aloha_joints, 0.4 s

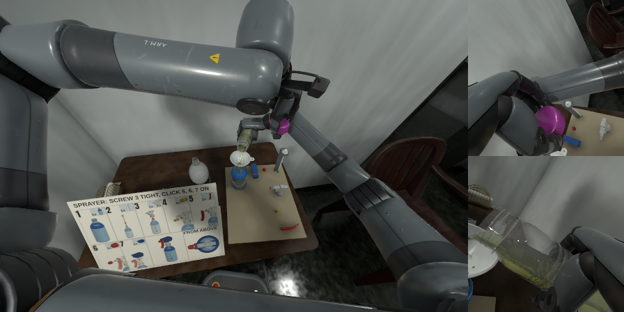R joints 50 28 -37 77 90 -59 -41, 647 26 204, 1 35 -94, 25 91 34, 11, tips 16 19 121, 24 54 126, 6 38 120, -12 44 120. L joints 104 54 -74 126 79 -69 69, 467 -78 434, 0 -1 -100, -84 54 -1, 38, tips 17 -20 123, 26 -75 125, 6 -74 124, -14 -43 56. Torso joints 699. Base. Head 6 49. Camera 128 8 681, 66 7 -75, 10 -100 0
[1.821, 0.950, -1.288, 2.202, 1.377, -1.203, 1.203, 0.40, 0.017, -0.020, 0.123, 0.026, -0.075, 0.125, 0.006, -0.074, 0.124, -0.014, -0.043, 0.056, 0.881, 0.486, -0.640, 1.338, 1.569, -1.032, -0.715, 0.11, 0.016, 0.019, 0.121, 0.024, 0.054, 0.126, 0.006, 0.038, 0.120, -0.012, 0.044, 0.120, 0.699, 0.000, 0.000, 0.000, 0.100, 0.849]

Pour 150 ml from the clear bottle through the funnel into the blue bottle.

[1.822, 0.951, -1.287, 2.203, 1.377, -1.203, 1.203, 0.24, 0.020, -0.049, 0.114, 0.025, -0.057, 0.121, 0.006, -0.059, 0.119, -0.013, -0.043, 0.056, 0.882, 0.487, -0.640, 1.339, 1.570, -1.034, -0.714, 0.00, 0.019, 0.046, 0.116, 0.022, 0.030, 0.115, 0.006, 0.038, 0.120, -0.012, 0.043, 0.119, 0.699, 0.000, 0.000, 0.000, 0.101, 0.848]
